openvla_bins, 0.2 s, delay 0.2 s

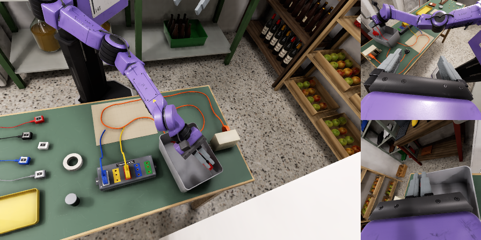R 94 142 693, 66 71 24, -73 68 -4, 7. L 27 -442 795, -56 82 2, -77 -54 35, 94. Camera 792, 16 -52 -84

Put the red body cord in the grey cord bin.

124 133 138 138 133 137 0 128 128 128 128 128 128 255
